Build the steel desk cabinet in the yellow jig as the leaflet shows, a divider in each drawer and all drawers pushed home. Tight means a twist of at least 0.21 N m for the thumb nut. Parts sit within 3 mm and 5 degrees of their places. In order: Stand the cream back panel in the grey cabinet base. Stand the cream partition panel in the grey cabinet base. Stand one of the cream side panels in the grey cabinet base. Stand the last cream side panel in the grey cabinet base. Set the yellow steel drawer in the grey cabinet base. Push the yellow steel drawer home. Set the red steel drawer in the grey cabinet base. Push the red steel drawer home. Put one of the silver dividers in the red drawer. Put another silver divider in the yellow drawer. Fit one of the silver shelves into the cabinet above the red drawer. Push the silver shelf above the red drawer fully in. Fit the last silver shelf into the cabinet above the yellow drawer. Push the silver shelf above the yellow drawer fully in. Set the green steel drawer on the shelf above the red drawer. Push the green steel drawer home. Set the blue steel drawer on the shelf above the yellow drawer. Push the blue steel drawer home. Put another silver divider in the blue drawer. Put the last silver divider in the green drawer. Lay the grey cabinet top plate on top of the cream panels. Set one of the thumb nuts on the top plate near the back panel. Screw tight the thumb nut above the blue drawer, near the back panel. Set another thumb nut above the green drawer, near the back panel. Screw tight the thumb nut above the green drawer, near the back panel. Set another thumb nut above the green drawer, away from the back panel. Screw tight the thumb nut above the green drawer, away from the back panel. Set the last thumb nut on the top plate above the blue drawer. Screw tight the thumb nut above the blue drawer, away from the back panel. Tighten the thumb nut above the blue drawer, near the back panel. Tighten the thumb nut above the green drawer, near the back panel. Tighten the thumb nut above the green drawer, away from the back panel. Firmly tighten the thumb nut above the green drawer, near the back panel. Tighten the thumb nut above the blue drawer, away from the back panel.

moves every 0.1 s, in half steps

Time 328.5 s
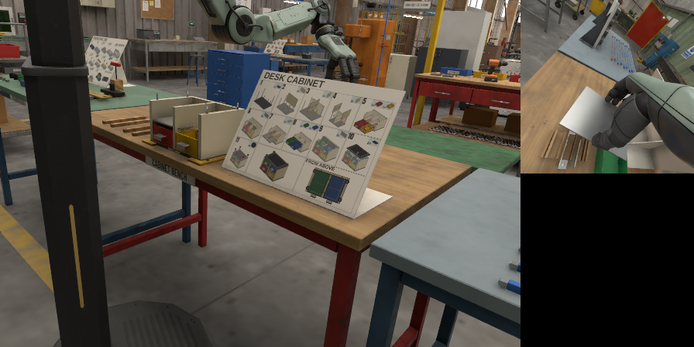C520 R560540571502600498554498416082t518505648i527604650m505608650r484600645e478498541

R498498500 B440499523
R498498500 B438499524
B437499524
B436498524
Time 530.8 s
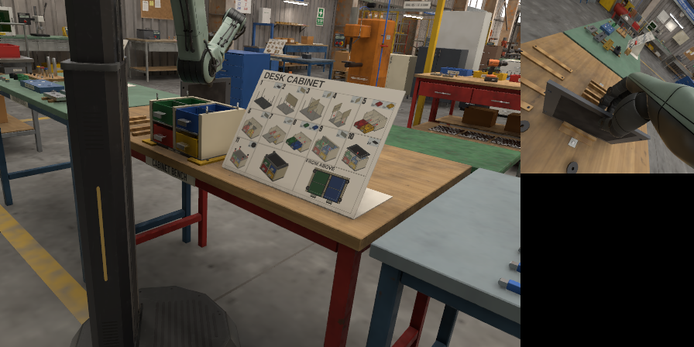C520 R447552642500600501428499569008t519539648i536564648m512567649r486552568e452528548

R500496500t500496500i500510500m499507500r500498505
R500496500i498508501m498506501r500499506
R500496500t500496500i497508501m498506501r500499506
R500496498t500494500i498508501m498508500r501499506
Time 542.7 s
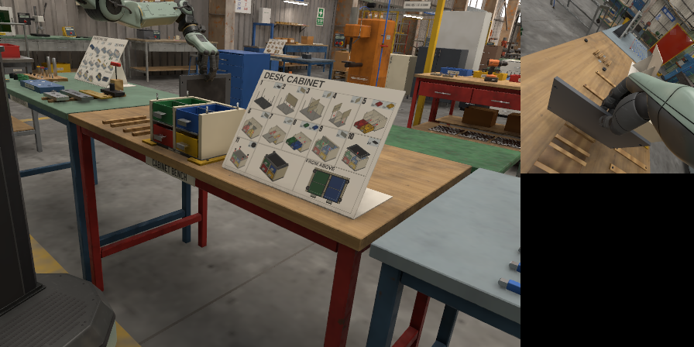C520 R448547641500600500577500436004t520543648i530566650m508566649r487552568e372489586

hold
hold
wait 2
R500468498500498500500
R501440496500496500500
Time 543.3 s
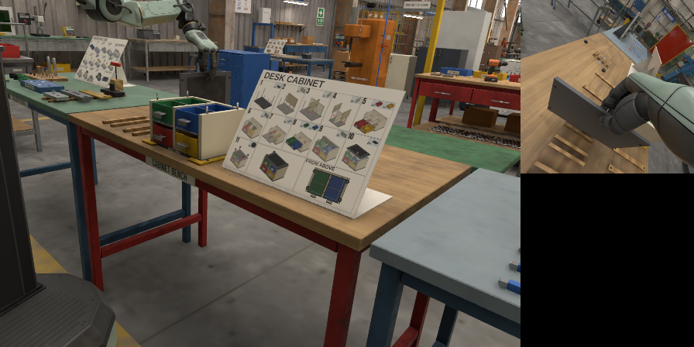C520 R448543641500600500578500437004t520543648i530566650m508566649r487552568e372489586

R509432484502486500500
R515438471502476498500
R519446462502472498500
R522452457502468498500
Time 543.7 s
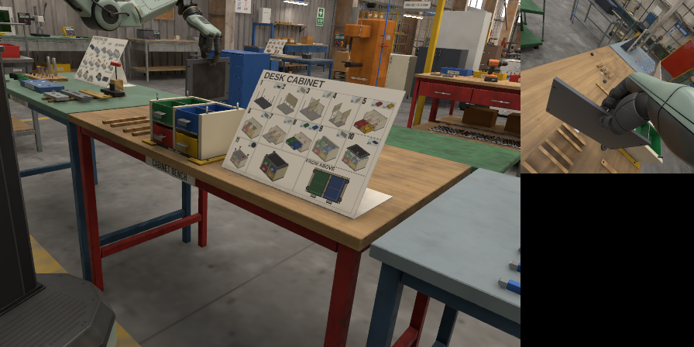C520 R451530635501600501588500453004t520543648i530566650m508566649r487552568e371496580

R521458453502464500500
R519462451502464500500
R519464449502466498500
R519466449502466500500t501517494
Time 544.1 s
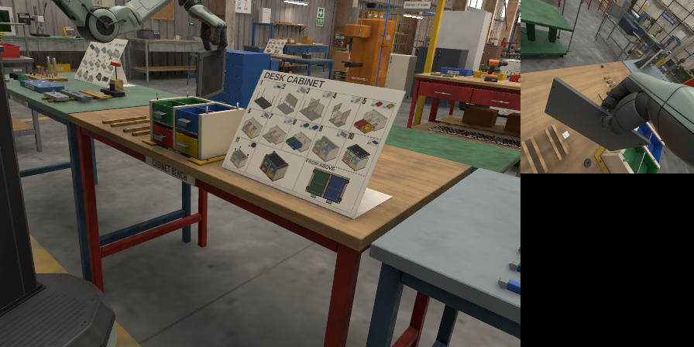C520 R455523625502600503597499475004t520543648i530566650m508566649r487552568e372505570

R518468448502464500500
R518470446502464500500
R516470446500466500500
R516468444500466500500
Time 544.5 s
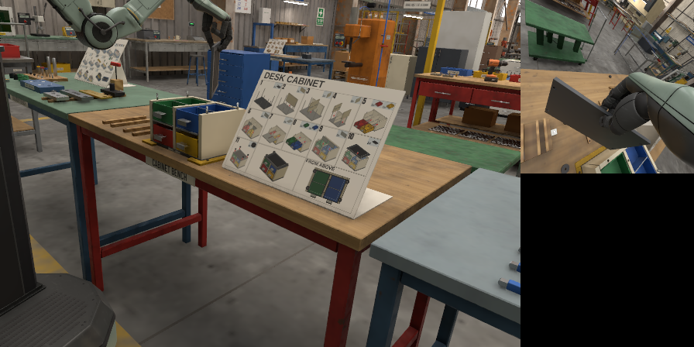C520 R460516612501600504600499506004t519543648i530566650m508566649r487552568e375509560

R513470440500464500500
R512472438500464502500
R512472438500466502500
R512472437500466500500
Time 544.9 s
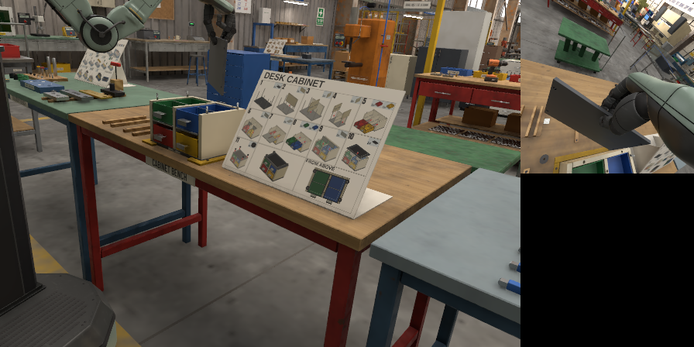C520 R462510598500600504594499533004t519543648i530566650m508566649r487552568e379510551

R510474435500466500500
R507476433498466500500
R507476431498464500500
R507480429498464500500
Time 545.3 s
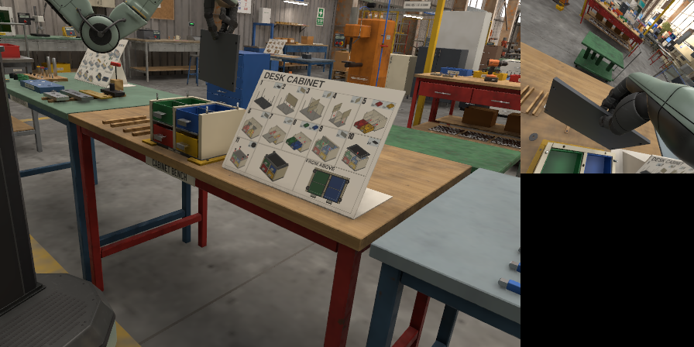C520 R464505583500600503581499558004t519543648i530566650m508566649r487552568e385510541

R504488426496466501500
R502498426496466501500
R501514445498476500500
R501530471498488502500
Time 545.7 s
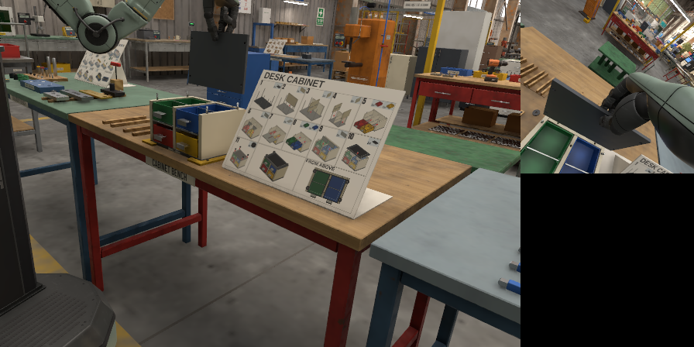C520 R465507569500600500567500574004t519543648i530566650m508566649r487552568e388510531

R498528492
R498510500
hold
hold
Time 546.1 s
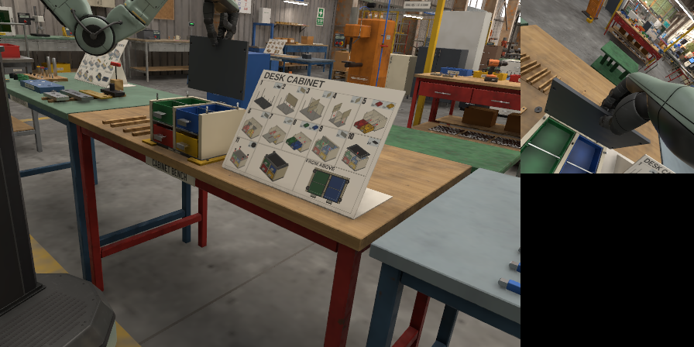C520 R465510569499600500567501575004t519543648i530566650m508566650r487552568e387511530

hold
hold
hold
hold
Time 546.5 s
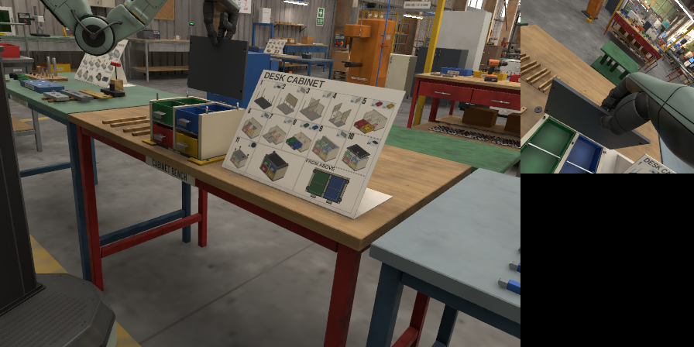C520 R465510569499600500567501575004t519543648i530566650m508566650r487552568e387511530

hold
hold
R497502496503502495500
R497506496506502491500
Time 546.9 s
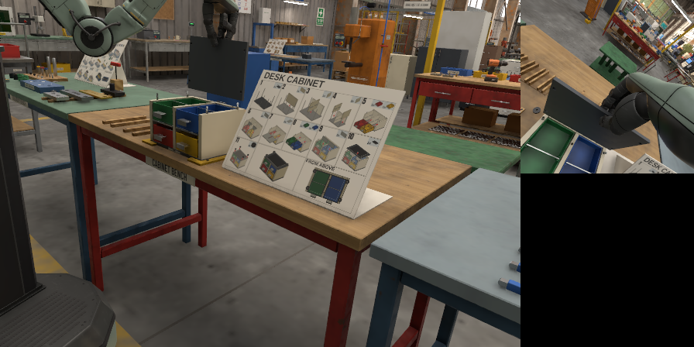C520 R465511569501600502567498574004t519543648i530566650m508566650r487552568e386512530

R495508497505502493500
R498508498t501516495i498490496m500491496
R500510500
R500510500502500500500
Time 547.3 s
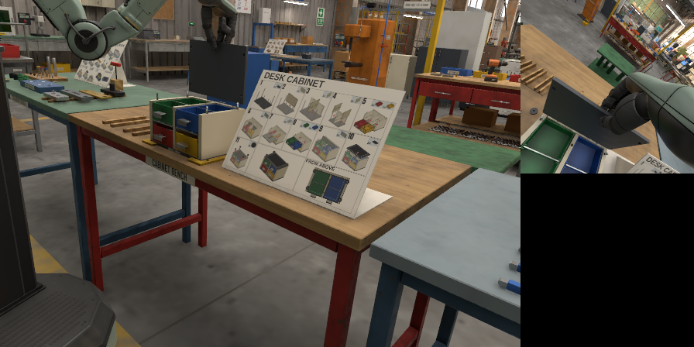C520 R465514569503600503568496573004t519543648i530566650m508566650r487552568e382514529

hold
hold
hold
hold
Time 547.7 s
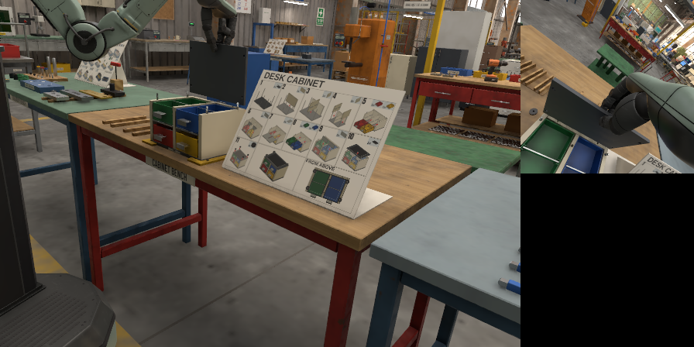C520 R465514569504600504568495573004t519543648i530566650m508566650r487552568e382515528

hold
hold
hold
R496502499500502498500
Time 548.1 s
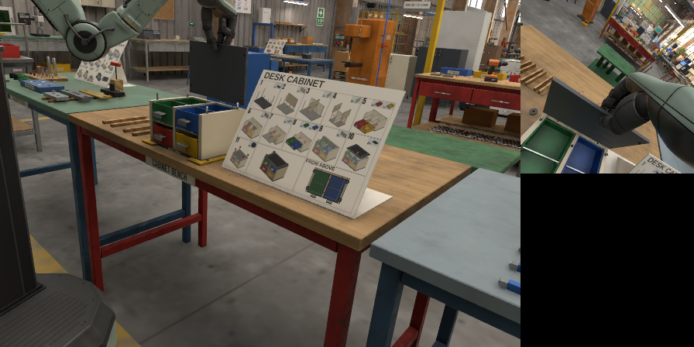C520 R465515569504600504568494573004t519543648i530565650m508566650r487552568e382515528

R494508499499504496500
R496512499
R497510496502500498500
R489506486509500492500
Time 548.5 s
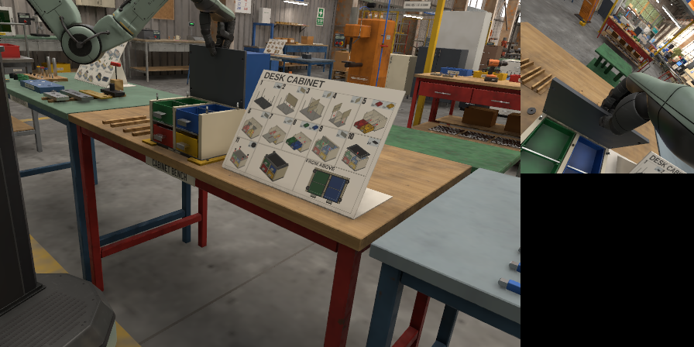C520 R464517568507600505569492572004t519543648i530566650m508566650r487552568e378517528

R477502474515500485500
R466504464520500480500
R464506460524500479500
R464510462524500479500
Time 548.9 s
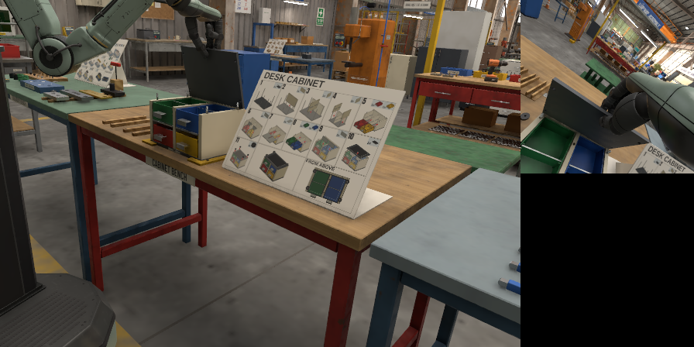C520 R457518561522595521566470569004t519543648i530565650m508566650r487552568e364525521

R467512466524500479500
R469516467524498479500
R469520467524498479500t502517494i499492496m499491495
R469524467524500479500
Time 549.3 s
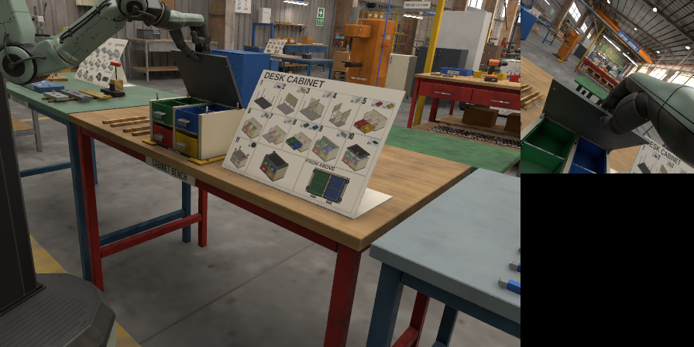C520 R451522554537585538558447562004t519543648i530565649m508566649r487552568e343531516

R470526469524500479500
R472530471524500479500
R474532472524500479500
R474534472524500479500
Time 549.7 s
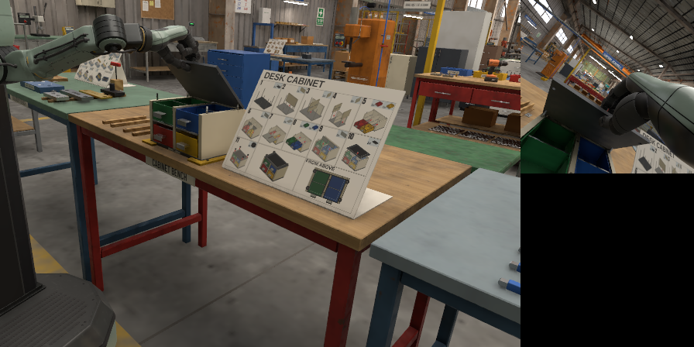C520 R445528548551568553547427549004t519543648i531565649m508566649r487552568e326533517

R474538472522500479500
R477538476519500482500
R482534481516500487500
R490520490509500492500
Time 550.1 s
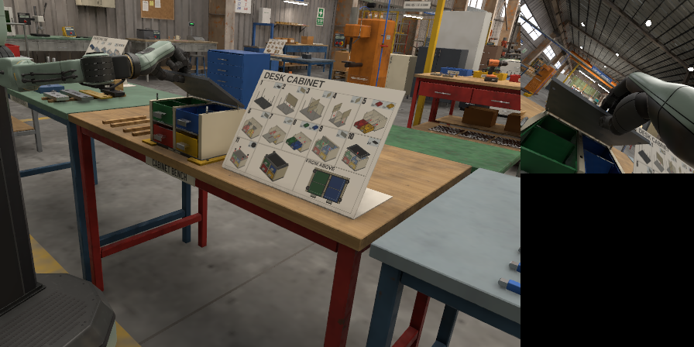C520 R442534544558554560538416539004t519542648i531565649m508565649r487552568e318533519

hold
hold
hold
hold
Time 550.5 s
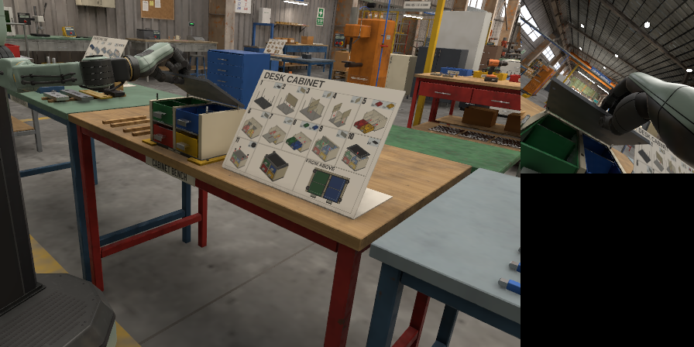C520 R441535544559553561537415538004t519542648i531565649m508565649r487552568e318533519

R495510497504500497500
R492524491509500494500t503518494i499493498
R490530490509500492500
R492530491509500492500
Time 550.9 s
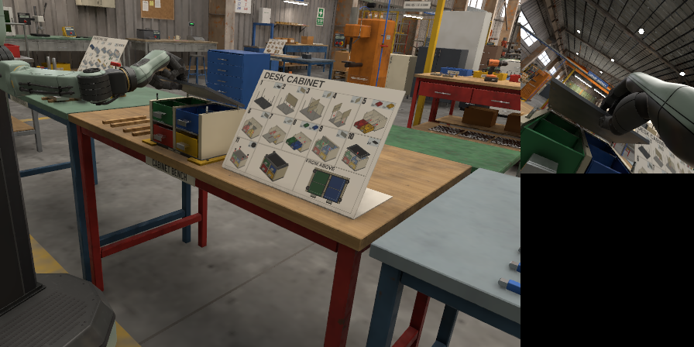C520 R440540542561547564533412533004t519542648i531565649m508565649r487552568e317533520

R493530493507500495500
R495530495503500495500
R495530497503500495500
R495530495506500497500
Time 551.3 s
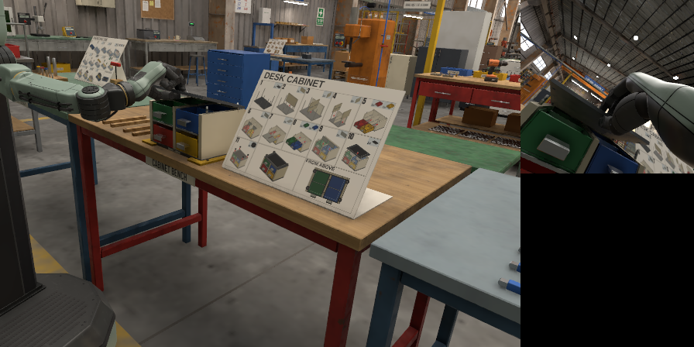C520 R439546541563541566529409529004t520541649i531564649m508565648r487552568e318533520

R495528495506500497500
R495524497503500495500
R495514497502500498500
R498504498i498495498m499494497
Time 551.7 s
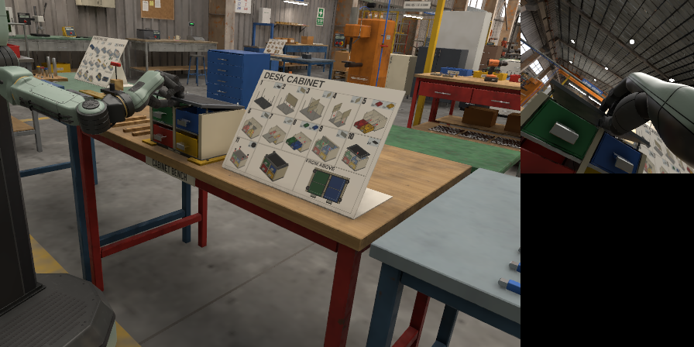C520 R438551540564537567526407526005t520541649i531564649m508564648r487552568e320533519

hold
hold
Rt502515496i499496499m500495498
R500498500t501505499i500499500m500498500
R500496502t501500500i501500500m500501500
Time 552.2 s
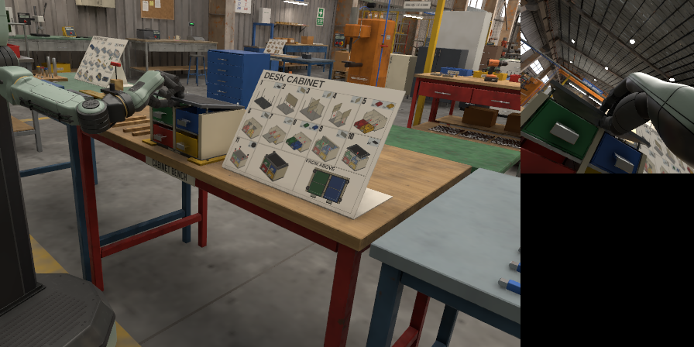C520 R438551540564538567527407527006t519540649i530564649m508564649r487552568e320533519

R500494502t500500499i500501500
R502494502t500500499m500502500
R502492502i500502500
Rt500499500i500504500m500503500
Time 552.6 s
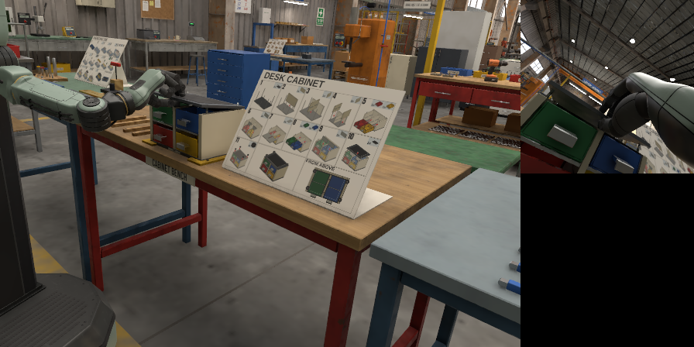C520 R438549541564538567527407527011t519536649i530566649m507566649r487552568e320533519

R498496500t501497499i500509500m500508500r500499503
R495498495i500509500m500509501r500497507
R490498490r500497508
R487500486t500501500m501503501r500499506
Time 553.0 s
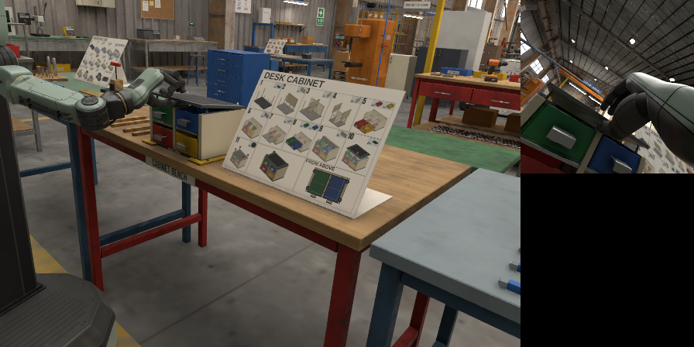C520 R438549540564538567527407527023t520532649i530574649m508575649r487549573e319533520

R487502486t500502500i500501501r500500505
R487502486t500502500
R489504486t500503499
R489504488t500504499
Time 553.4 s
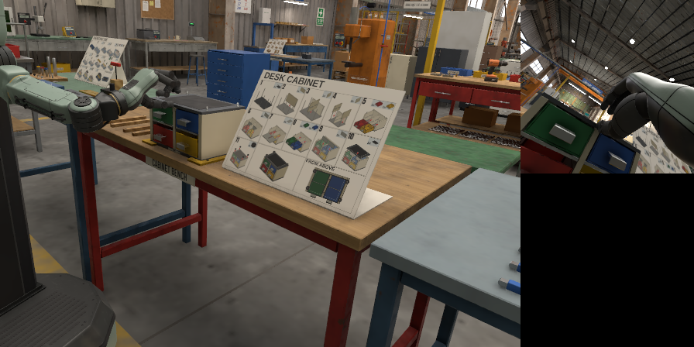C520 R435549536564538567527407527024t520534648i530576650m508576650r487549579e318533520

R485506487
R480504480t499501501
R479500476
R487500484
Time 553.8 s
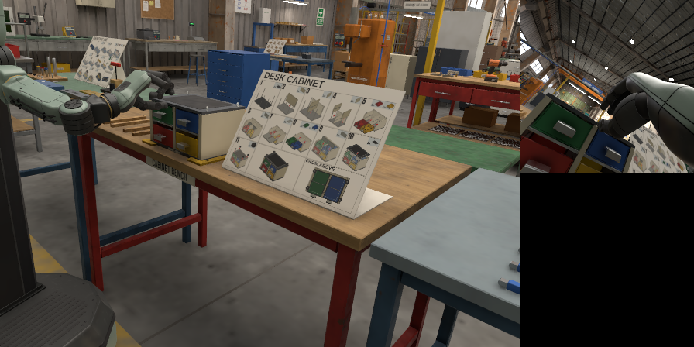C520 R430550532564538567527407527022t519535649i530576650m508576650r487549579e317532522

hold
R500500500
hold
R498500498t500501500
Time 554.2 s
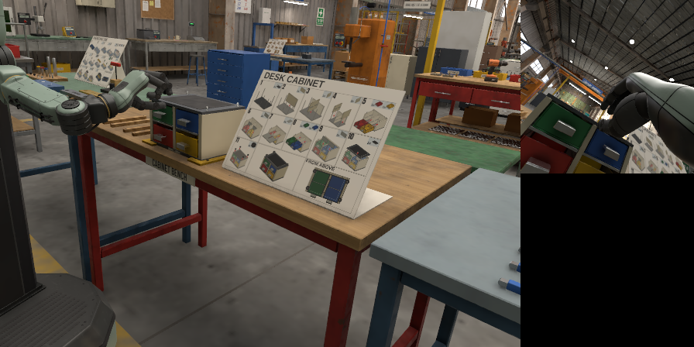C520 R430550532564538567527407527022t519536649i530576650m508576650r487549579e317532522

R485502487500498500500
R471508475498494502500
R462526481493480505500
R458544496487468509500
